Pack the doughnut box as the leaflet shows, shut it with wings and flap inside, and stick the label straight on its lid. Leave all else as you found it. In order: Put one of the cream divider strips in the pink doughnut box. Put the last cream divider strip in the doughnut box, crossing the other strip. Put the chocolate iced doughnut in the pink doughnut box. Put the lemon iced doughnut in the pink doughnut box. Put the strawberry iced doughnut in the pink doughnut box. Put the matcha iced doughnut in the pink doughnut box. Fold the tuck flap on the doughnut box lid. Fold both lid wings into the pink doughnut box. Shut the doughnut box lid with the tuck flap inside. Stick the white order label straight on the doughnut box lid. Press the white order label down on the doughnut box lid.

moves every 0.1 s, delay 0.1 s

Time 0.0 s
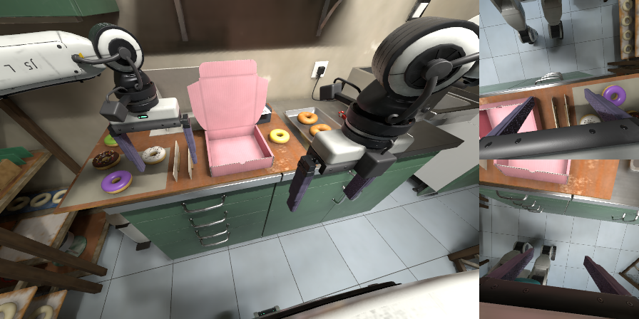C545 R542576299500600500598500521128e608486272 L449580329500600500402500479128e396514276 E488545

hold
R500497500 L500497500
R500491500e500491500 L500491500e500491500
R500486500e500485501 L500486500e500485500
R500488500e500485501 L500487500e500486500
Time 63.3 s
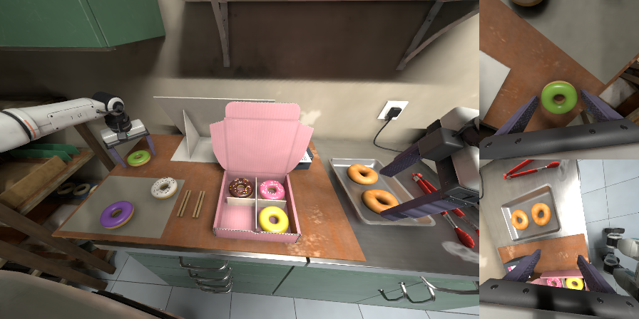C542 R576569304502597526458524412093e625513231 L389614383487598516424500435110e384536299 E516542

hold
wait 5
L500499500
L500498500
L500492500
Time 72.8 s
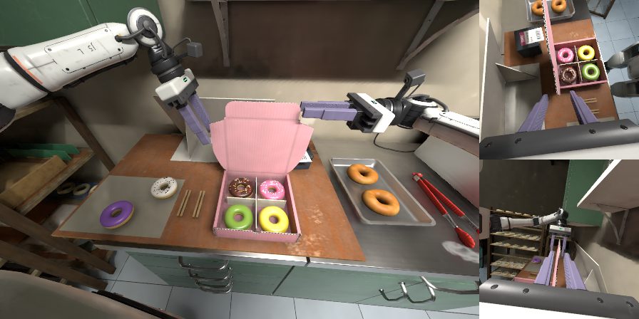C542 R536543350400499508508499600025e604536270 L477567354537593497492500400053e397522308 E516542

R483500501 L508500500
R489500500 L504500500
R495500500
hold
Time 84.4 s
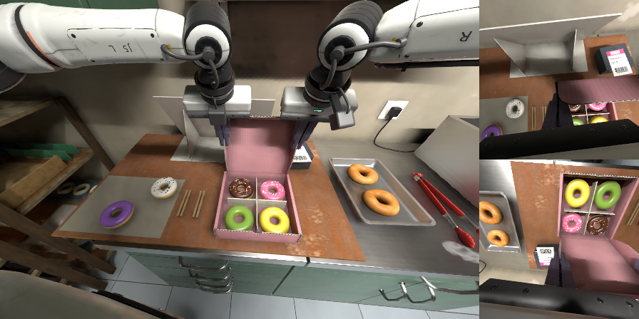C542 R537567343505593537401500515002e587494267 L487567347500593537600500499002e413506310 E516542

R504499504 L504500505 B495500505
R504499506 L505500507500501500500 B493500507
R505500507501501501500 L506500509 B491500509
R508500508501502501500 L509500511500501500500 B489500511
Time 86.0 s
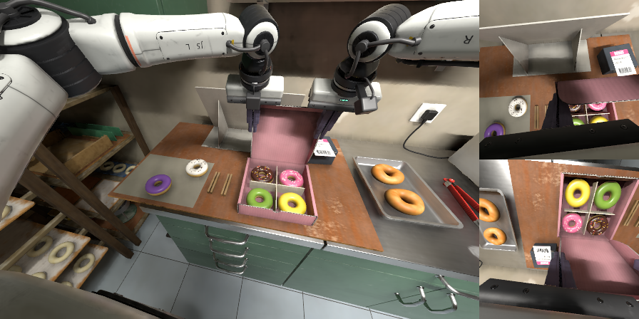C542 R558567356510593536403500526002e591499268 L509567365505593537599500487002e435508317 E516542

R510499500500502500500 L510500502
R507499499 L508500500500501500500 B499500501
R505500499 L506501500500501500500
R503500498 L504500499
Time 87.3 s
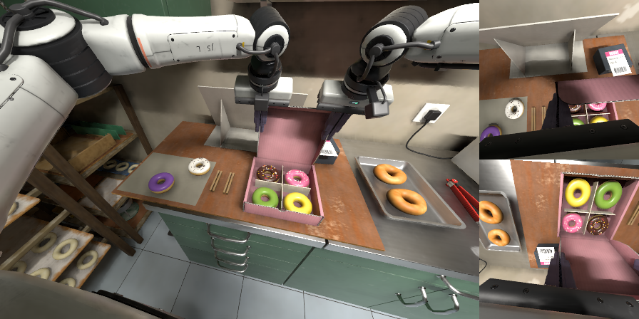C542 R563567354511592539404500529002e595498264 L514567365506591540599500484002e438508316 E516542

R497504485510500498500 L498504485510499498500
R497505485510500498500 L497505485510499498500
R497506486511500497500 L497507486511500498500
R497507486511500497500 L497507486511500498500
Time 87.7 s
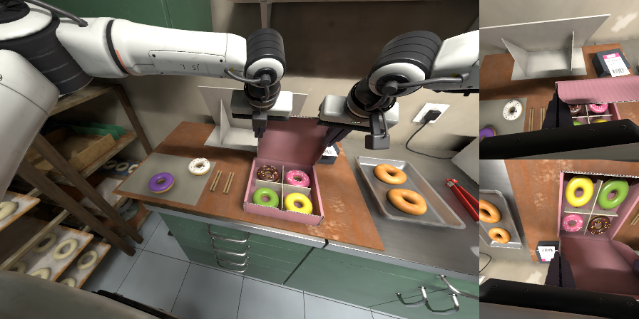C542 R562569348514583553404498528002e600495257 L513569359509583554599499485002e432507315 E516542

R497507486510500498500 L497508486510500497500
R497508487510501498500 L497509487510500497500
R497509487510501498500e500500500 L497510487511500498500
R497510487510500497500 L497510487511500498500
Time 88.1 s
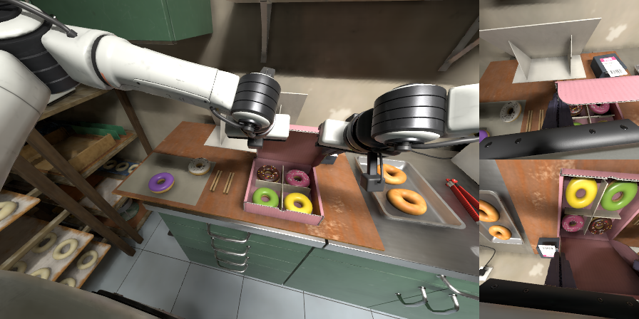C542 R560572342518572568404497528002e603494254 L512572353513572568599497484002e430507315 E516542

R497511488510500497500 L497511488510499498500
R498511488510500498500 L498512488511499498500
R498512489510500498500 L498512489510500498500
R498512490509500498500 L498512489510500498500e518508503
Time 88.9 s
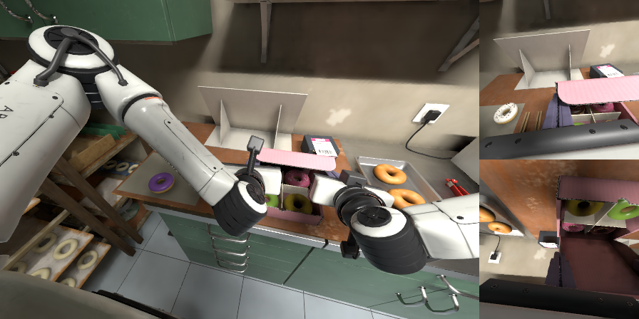C542 R558580333522544587404495527002e601505264 L509580344517544588598496483002e443514318 E516542

R499503498500500500500 L500504498501500500500
hold
hold
R499501500498500501540
R499501500499500501540
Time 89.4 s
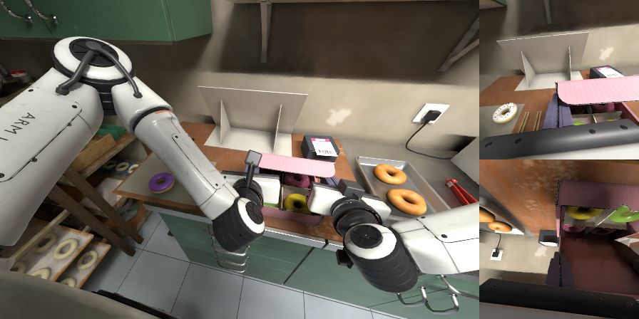C542 R558582331523538590404495527002e600508266 L509582342518538591598495483002e446516318 E516542

R499501500499500500540
R500501500498500500540
R500501500498500500540
R500500500499500500525
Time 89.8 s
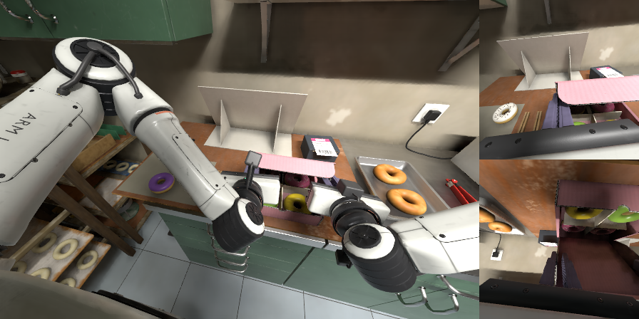C542 R558582331523538590404495527015e600508266 L509582342518538591598495483002e446516318 E516542

hold
hold
hold
hold
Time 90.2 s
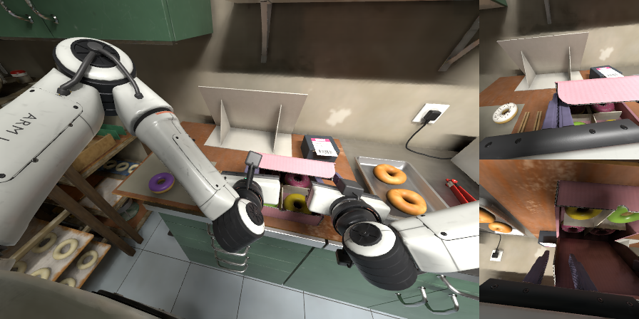C542 R558582331523539589404495527050e600508266 L509582342518538591598495483002e446516318 E516542

hold
R501501500
R500503499499500501500
R499509496496500501500
R499515492493500502500e501499499
R505519488490502503500e502499496
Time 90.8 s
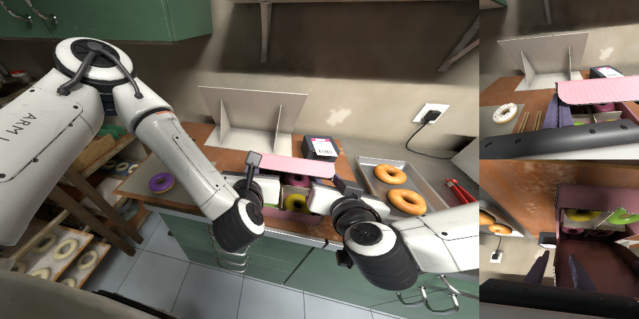C542 R558584330523542588404495527050e601509266 L509582342518538591598495483002e446516318 E516542

R513520486489506503500
R526513487491511502500
R535505488493515500500e518509488
R527502490492513494500
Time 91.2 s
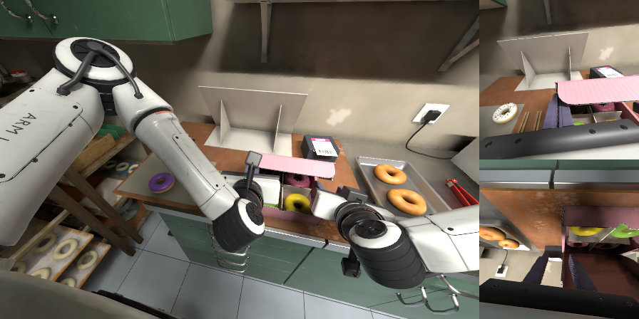C542 R564591325528554579407496536050e603509264 L509582342518538591598495483002e446516318 E516542

R512502491487507488500
R492499491479497484500
R479497489471489483500
R477490487467484486500
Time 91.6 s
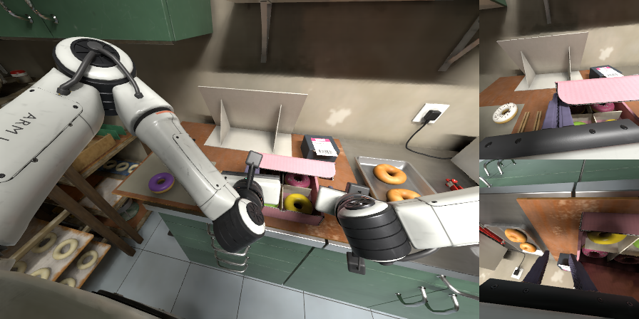C542 R569592320544563564412519543050e600507266 L509582342518538591598495483002e446516318 E516542

R480482485466481491500
R485476484465479496500
R489471485466477500500
R492468487467474503500
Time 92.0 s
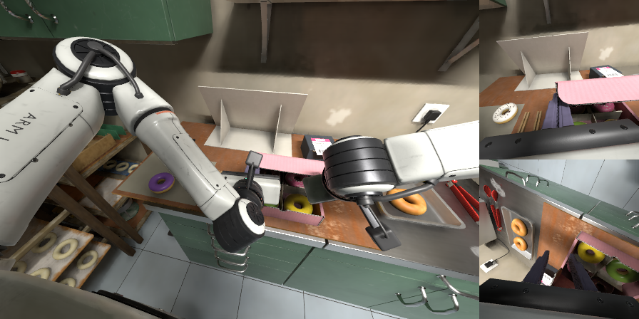C542 R560585314541582538410545501050e595496263 L509582342518538591598495482002e446516318 E516542

R492466490469472506500
R490466494472471509500e506501496
R487468500475469512500e498502503
R481472510479467513500
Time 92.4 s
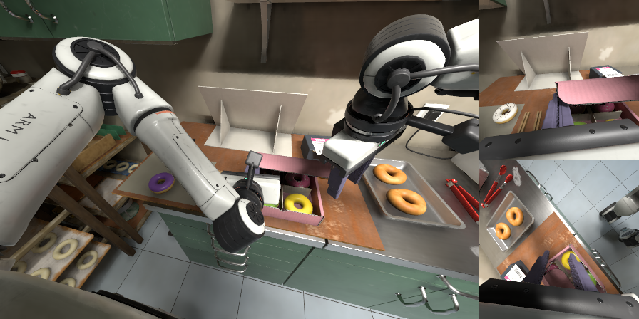C542 R556570310523597510418525448050e600495258 L509582342518538591598495483002e446516318 E516542

R475479519484467513500
R469489529490469511500
R465499535496472509500
R466507534500477507500
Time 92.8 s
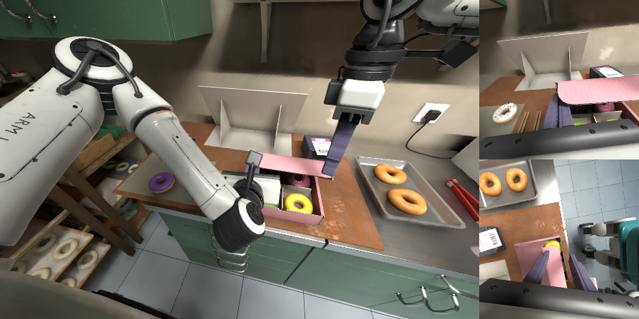C542 R546559318504600492452495413050e592499267 L509582342518538591598495483002e446516318 E516542

R471512529502483504500
R480515516502490502500
R488514504501495501500
R495510498500499500500
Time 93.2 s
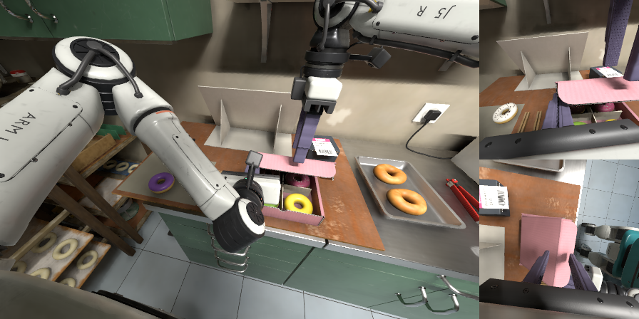C542 R533563329498600491477491403050e581505276 L510582342518538591598495482002e446516318 E516542

R498506496
R500504498500500500500
hold
hold
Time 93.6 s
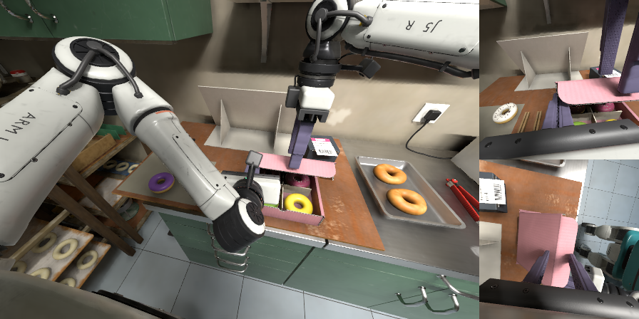C542 R532566328498600491478491403050e581506277 L509582342518538591598495482002e446516318 E516542

R500500500
L499502501498500500528
hold
hold
L500502500
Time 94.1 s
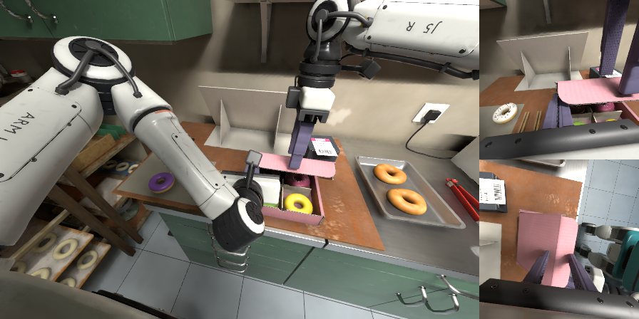C542 R532566328498600491478491403050e581506277 L509582342518538591598495482002e446516318 E516542

hold
hold
hold
hold
L499502500
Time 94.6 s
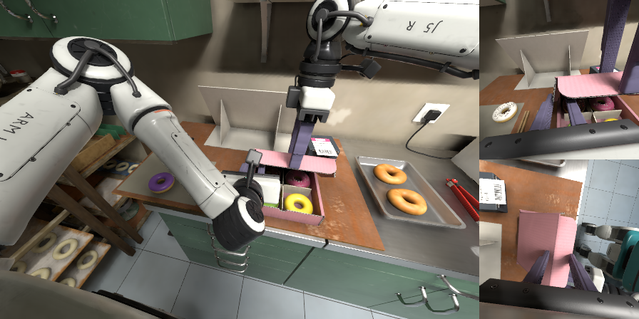C542 R532566328498600491478491403050e581506276 L509582342518539590598495483030e445516318 E516542

L499507496497500501500
L498514493494499501500
L492519492491497502500
L484519493490495502500e491504502
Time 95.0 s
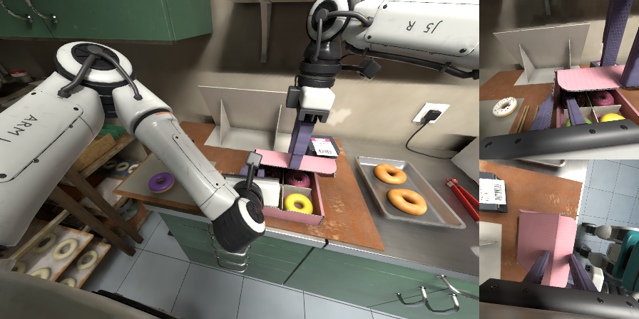C542 R532566328498600492478491403050e581506277 L508587340516545588599495484030e445518319 E516542

L472513498492490501500e486501502
L462506506495487501500e480501501
L459505515498490502500e471500500
L463508524500496502500e465498498
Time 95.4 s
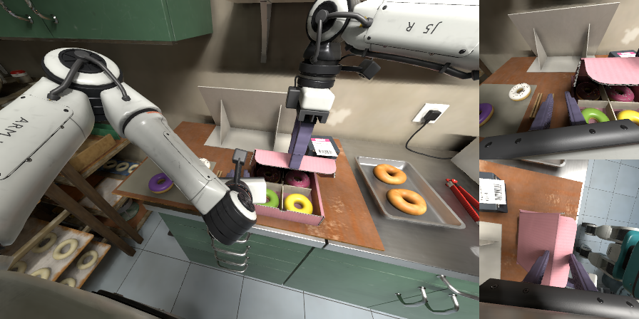C542 R532567328498600492478491403050e581506277 L497592340505554584600496497030e439519319 E516542

L475514534497505501500
L488518543493512499500
R500501499 L500518546486514496500
L508516546479514493500e453503484
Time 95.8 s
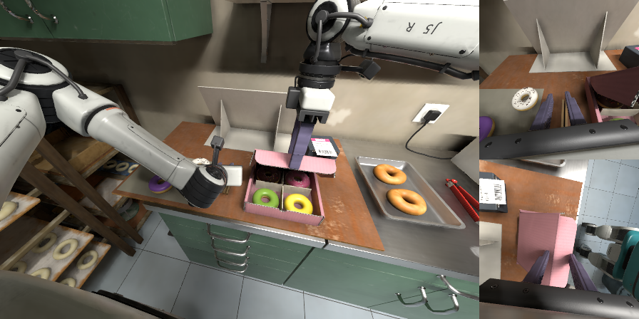C542 R532567328498600492478491403050e582506277 L486597354508558581600497493030e419519317 E516542

R499503498502500499500 L515510540477512492500e473504490
R499504496503500499500 L518506533478510491500e493505498
R499506495503500500500 L522504528479509492500e506510505
R499507495503500499500 L528504524479510493500e517520511
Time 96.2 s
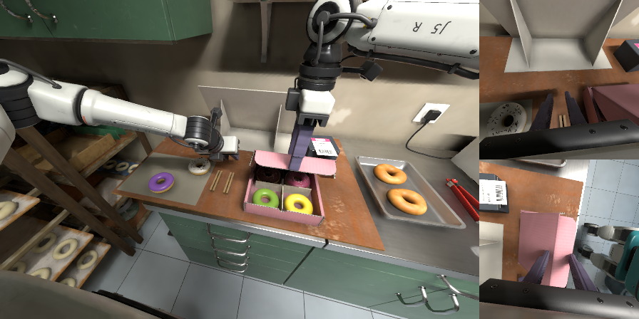C542 R532567327499600495478495403051e583506276 L492603374528581552596480479030e407520313 E516542

R499509494503500499500 L533504520479511493500e526530514
R499510493504500499500 L538505512482512493500
R498512492504500499500 L545505503486511495500
R498515490503500499500e506498496 L547503496492508497500
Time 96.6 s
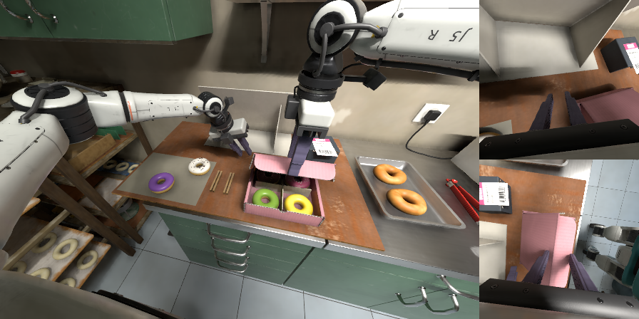C542 R531569325501600504478504403051e587505273 L507605381542588521589464472030e419531319 E516542

R498518489502499499500 L543502491
R497521487501499499500 L534502490500500499500
R497525486500499499500 L523503491
R497529486499499500507 L513503493500500500500
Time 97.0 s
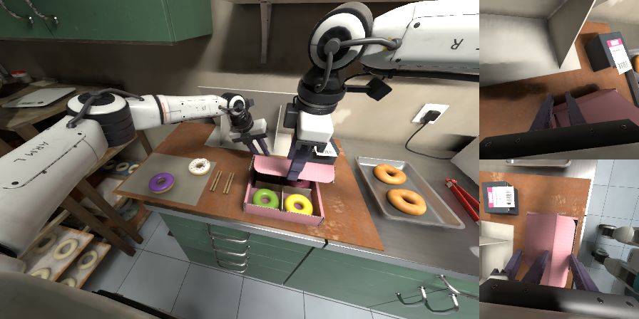C542 R531570325503599514478514404053e589502271 L523606377545588514587461470030e435535321 E516542

R497533486496499501500 L505502495
R500522499501500500500
R501516502502500499500
R501516505502500500500
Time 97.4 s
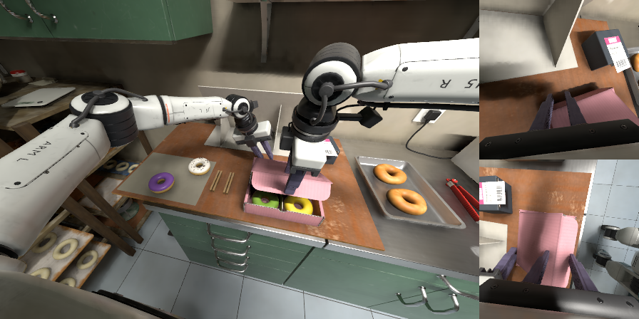C542 R530580321504598517479517404051e591504271 L526607375545588514587461470030e436535321 E516542

R502516507503500500500
R502515507
R502515507502500499500 L500501499
R501514506503500499500
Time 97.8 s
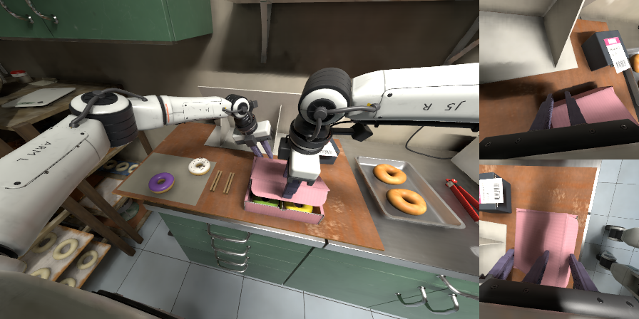C542 R531587323504598520479520404051e591507272 L526607375545588515587461470030e436535321 E516542

R501513503
R501511502502501500500
R501511502502501500500
R501510502503500499500
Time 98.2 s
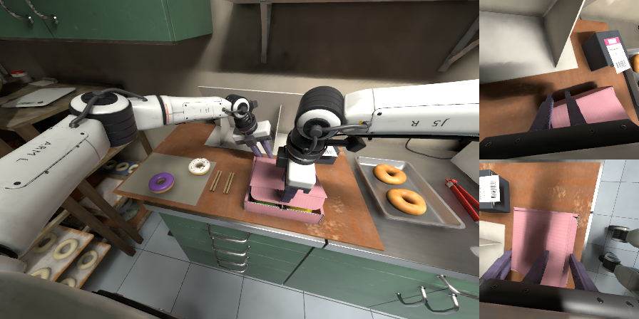C542 R531592323505597522479523405052e591509273 L526607375545588515587461470030e436535321 E516542

R501509502
R500508502502500500500
R501506503502501500500e498499500
R501504503
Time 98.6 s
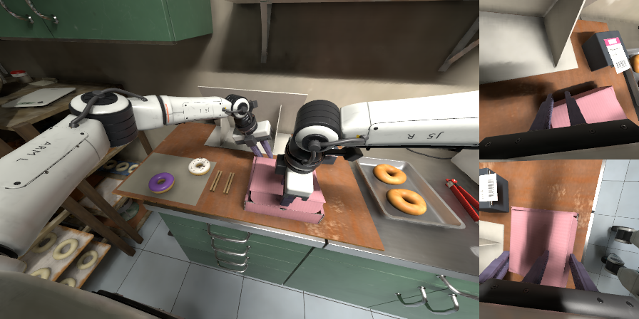C542 R530595323506597525479526406051e591510273 L526607375545588515587461470030e436535321 E516542

hold
hold
R501501503
R501499504500500500500
R501496504499499500500
